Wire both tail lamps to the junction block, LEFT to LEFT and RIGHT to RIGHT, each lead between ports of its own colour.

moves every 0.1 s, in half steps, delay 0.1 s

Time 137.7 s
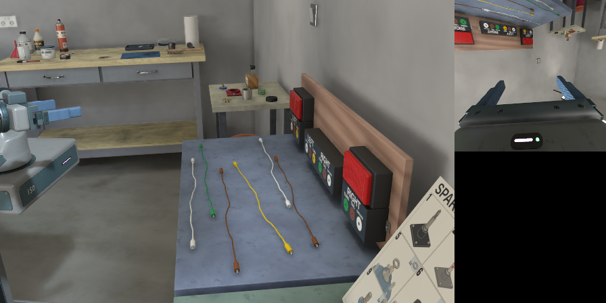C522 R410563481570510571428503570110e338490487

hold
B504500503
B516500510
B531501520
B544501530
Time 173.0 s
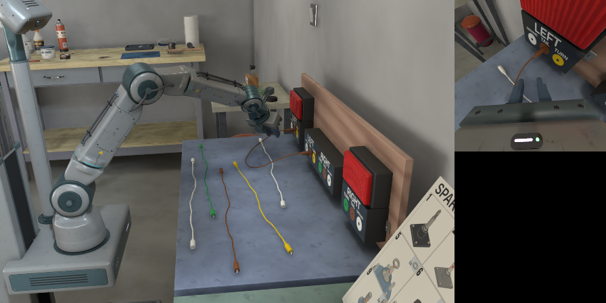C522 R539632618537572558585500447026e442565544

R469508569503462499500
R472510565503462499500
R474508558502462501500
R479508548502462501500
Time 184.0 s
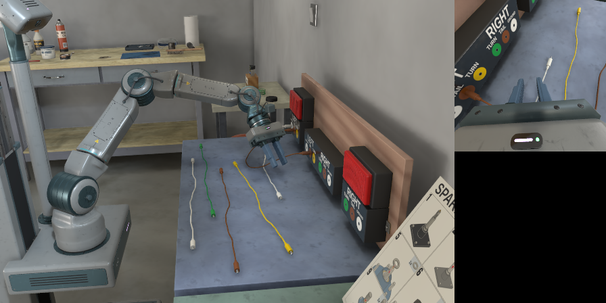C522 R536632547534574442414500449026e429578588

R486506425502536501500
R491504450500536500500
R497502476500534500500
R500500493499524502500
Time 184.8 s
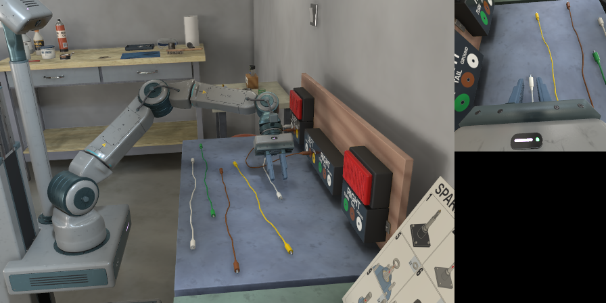C522 R534634530508574433401500488026e442586585

R500500500
R498502499
R501510496
R501518491
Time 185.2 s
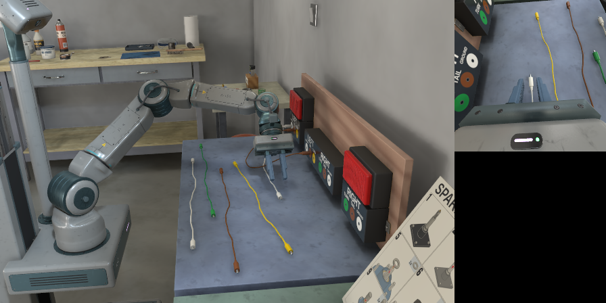C522 R533634530508574433401500488026e442586585

R501530488
R500538486
R501538488
R500530493
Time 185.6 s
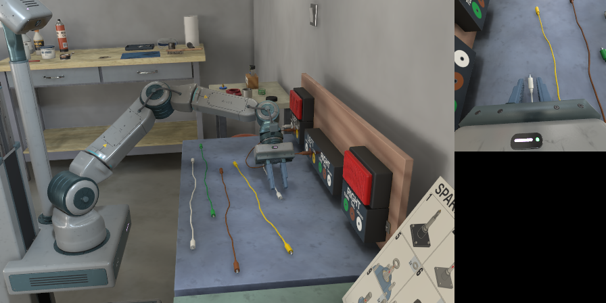C522 R534641527508574433401500488026e443587585

R499518497
R500512500
R500506500
hold
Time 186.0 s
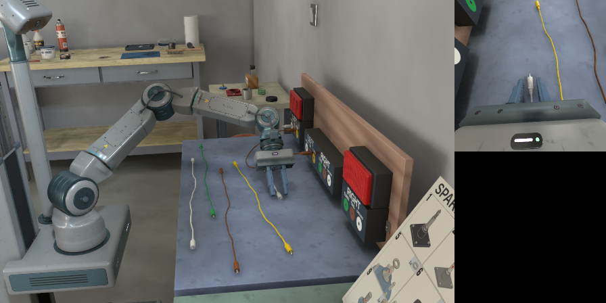C522 R534645526508574433401500488026e444589586

R500500500500500500474
hold
hold
hold
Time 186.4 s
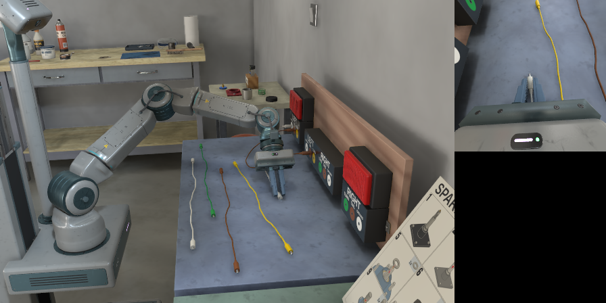C522 R534645526508574433401500488011e444589586

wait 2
R502488504500494500500
R503474509500488500500
R505456521500482500500
R508446530500474500500
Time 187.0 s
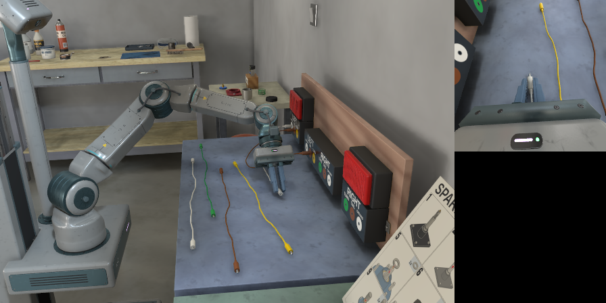C522 R534642528512574434402500482011e443587586

R508454537500468500500
R508470545500466500500
R509484547500464500500
R510490548501464498500
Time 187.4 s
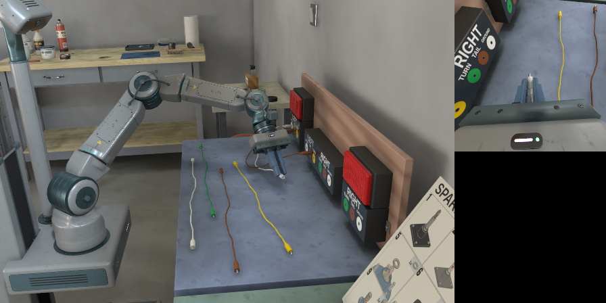C522 R536633537527574438409500459011e435579586

R510494548501464498500
R511496551500464500500
R509494550500462500500e472478495
R509494550502462501500
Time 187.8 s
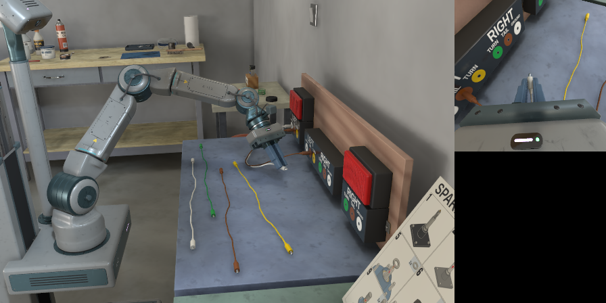C522 R539632548543574448423500436011e427573585

R509494550500464500500
R511494551500464500500
R507494553500464500500
R507494549502464501500
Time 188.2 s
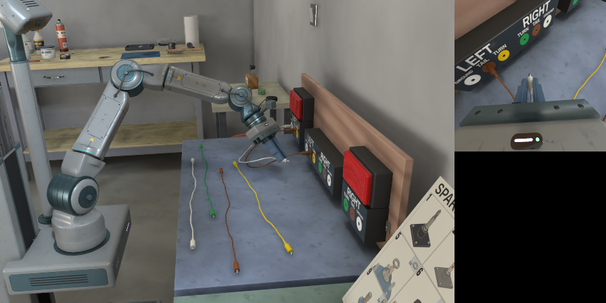C522 R541631559556574462444499417011e422568582

R508494552502464501500
R508494552501464498500
R507494553501462498500
R508496552502462501500
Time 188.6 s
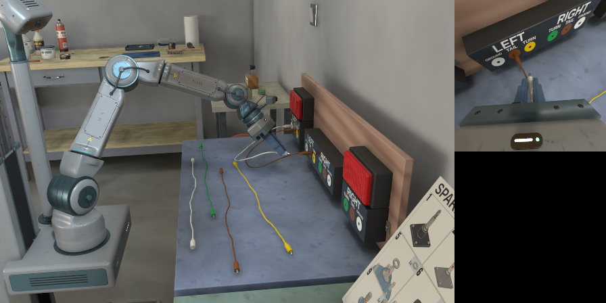C522 R542629570564574479469500405011e420564576

R512498545502464501500
R519502540500466500500
R528510527500468500500
R533516516500474500500
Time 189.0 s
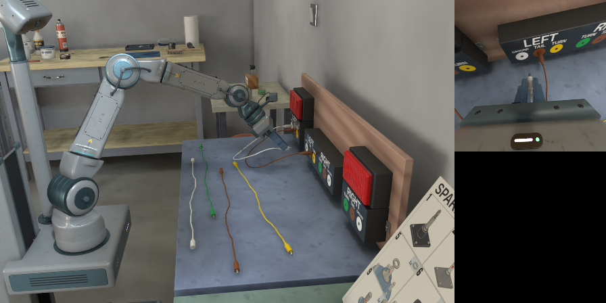C522 R546630580567574496495500400011e422561569

R530512506501482498500
R522508503501490498500
R513504502502496501500
R509502501
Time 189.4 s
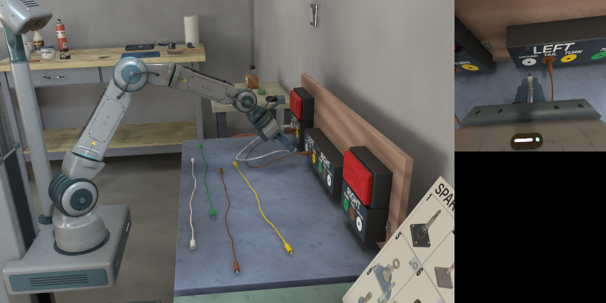C522 R551632581567574504506500400011e429562564

R503500499500500500500
hold
R500498500
hold
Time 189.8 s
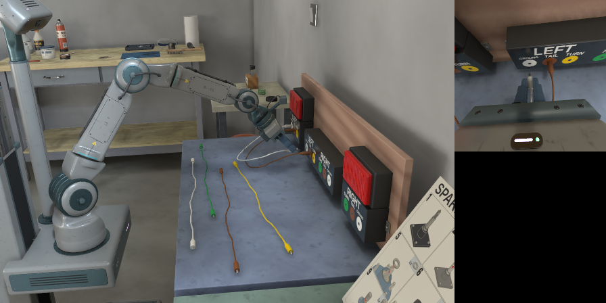C522 R552632581567574505507500400011e430563563

hold
R503496499
R508494498
R516494499
R518494498
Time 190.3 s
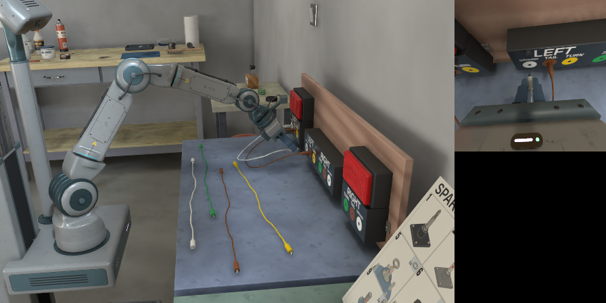C522 R553632581567574504507500400011e431563563

R516496501
R516498501
R517498500
R517498500499500497500
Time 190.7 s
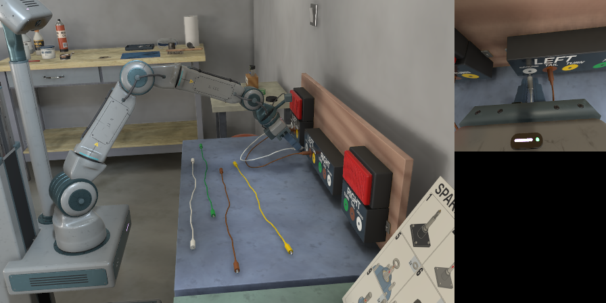C522 R557631581567574505507500400011e434565563

R519500501501500496500
R523498502
R523498502499500494500
R523498502500500493500
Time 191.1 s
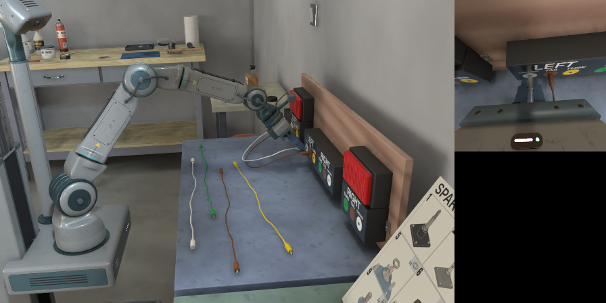C522 R559631581567574504507500400011e436567564

hold
hold
R510498500499500497500
R504500498500500500500
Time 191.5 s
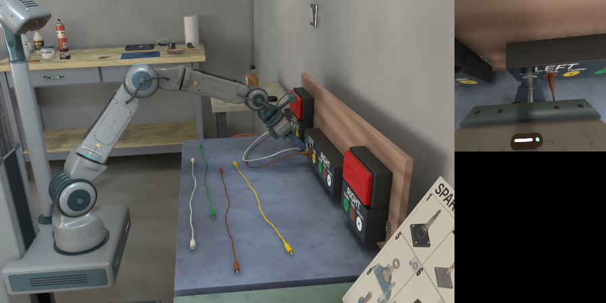C522 R560631581567574504507500400011e436567564

R499500497
R497500498
R497500498500500500500
hold
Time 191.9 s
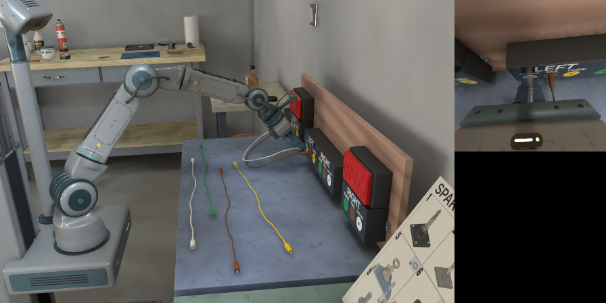C522 R560631581567574504507500400011e436567564

hold
R499500497500500500515
hold
R500500500
hold
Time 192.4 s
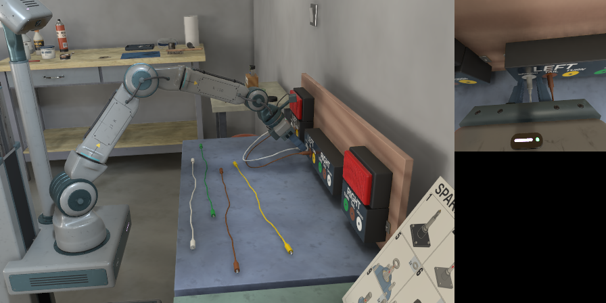C522 R560631581567574505507500400026e436566563

hold
hold
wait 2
R496490499500498500500
R488480499500494500500
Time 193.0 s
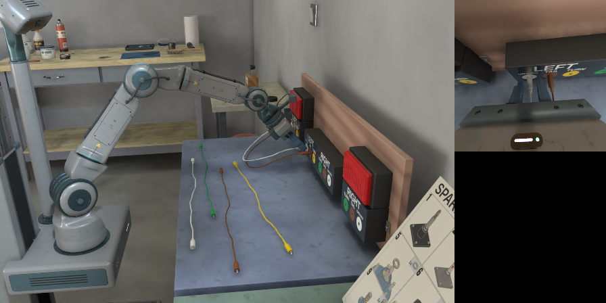C522 R560631581567574505507500400026e436567563

R476474500500486500500
R466476500500478500500
R459486503500470500500
R458498505500464500500
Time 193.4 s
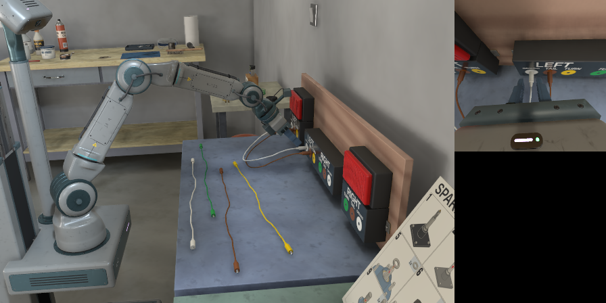C522 R554626581566574513520500402026e432562558

R457506506501462498500
R455508505501462498500
R453508504500462500500
R453508504500462500500
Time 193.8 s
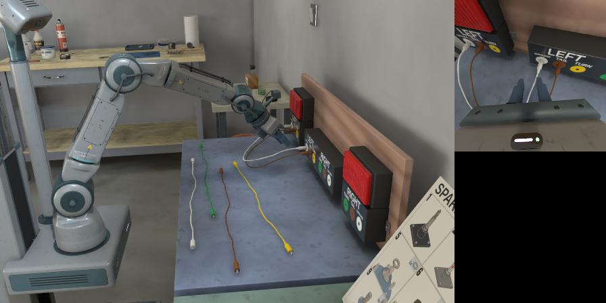C522 R544627582561573531546499411026e428557545

R453508504501462498500
R453508504501460498500
R453508504502460501500
R453508504502462501500
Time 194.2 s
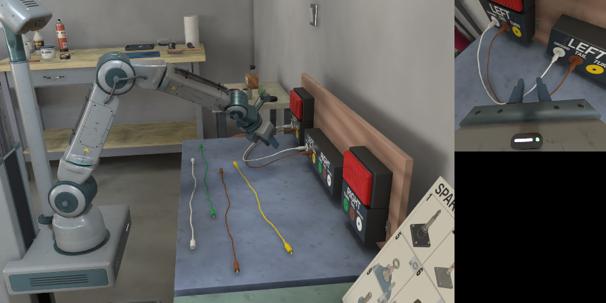C522 R534629583550573547569499428026e426555534

R452510503500462500500
R452510503500460500500
R453510501500460500500
R453510501500462500500
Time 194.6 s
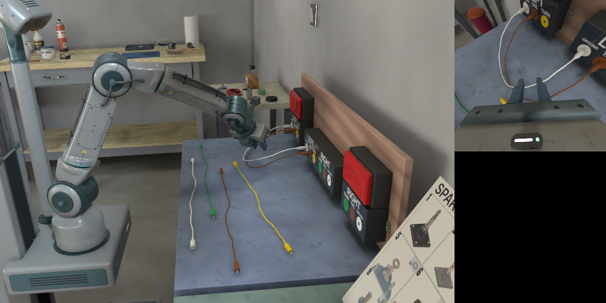C522 R524631584534573560587500451026e425554528

R451508500502462501500
R451508500502462501500
R451510500500462500500
R451510500500462500500
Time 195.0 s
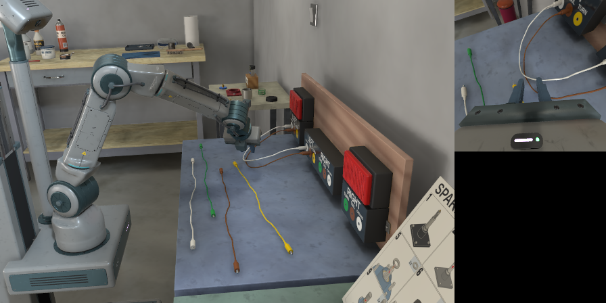C522 R513633584516572567597500477026e426555524

R457508499502462501500
R465506498502462501500
R480504498500464500500
R491502499500466500500
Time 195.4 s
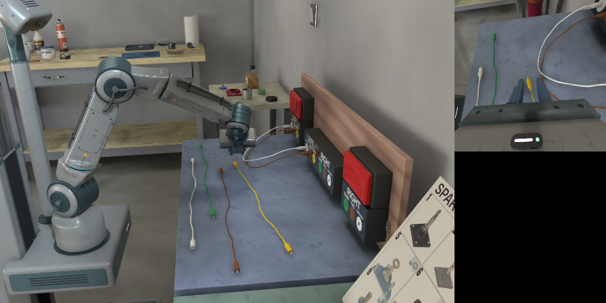C522 R504635584496572569600500506026e428557521

R497502501500474500500
R500500500500484500500
R500498500500492500500
hold
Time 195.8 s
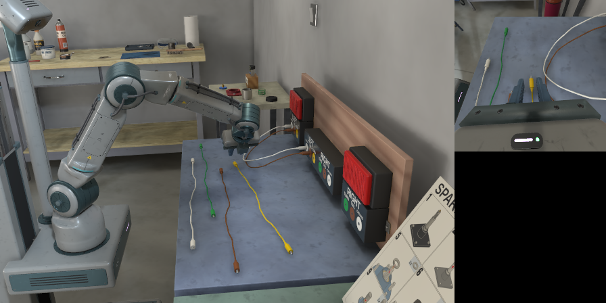C522 R504635584485572568597500522026e434560520

hold
hold
R501510503
R500520507
R499532512
